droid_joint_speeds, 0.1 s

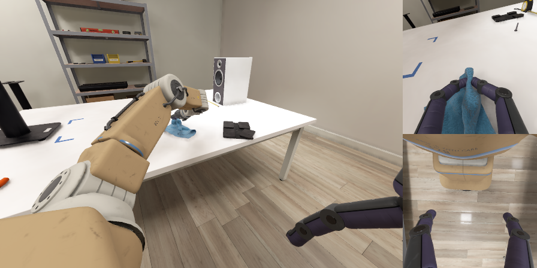R joints 159 -18 -115 56 84 115 -122, 316 44 187, -16 0 -99, 0 100 0, 126, tips 0 -74 146, 0 74 147. L joints -32 133 -2 53 -55 -6 -91, 426 865 47, -4 87 -50, 99 -4 -14, 0, tips 0 9 144, 0 -8 144. Torso joints 34. Camera 179 84 361, 41 79 -46, 89 -46 0

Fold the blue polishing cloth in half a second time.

[0.00, 0.00, 0.00, 0.00, 0.00, 0.00, 0.00, 0.00, 0.000, 0.000, 0.000, 0.000, 0.000, 0.000, 0.35, -0.18, 0.10, 0.42, -0.15, -0.39, 0.57, 1.00, 0.000, 0.000, 0.000, 0.000, 0.000, 0.000, 0.000]
